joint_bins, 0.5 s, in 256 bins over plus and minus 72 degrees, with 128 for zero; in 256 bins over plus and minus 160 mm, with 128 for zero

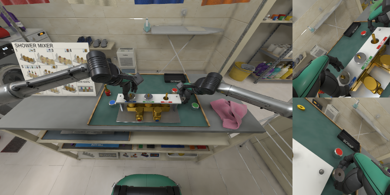R joints 71 62 -74 115 -135 65 -122, 531 -211 30, -1 0 -100, 100 2 -1, 34, tips 15 21 124, 24 70 126, 6 70 125, -10 43 56, -22 42 51. L joints 83 50 -74 125 54 -77 55, 473 78 122, 0 0 -100, -94 33 0, 48, tips 15 -15 124, 23 -78 125, 6 -78 125, -10 -40 66, -21 -39 59. Torso joints 222. Base. Head 1 39. Camera 151 1 451, 68 1 -74, 1 -100 0

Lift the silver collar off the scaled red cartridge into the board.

128 128 128 128 127 128 128 131 128 119 128 128 137 128 128 137 129 128 127 130 128 128 128 127 128 127 128 126 129 128 88 128 124 128 128 133 128 128 134 128 128 128 128 128 128 128 128 128 128 128 128 128
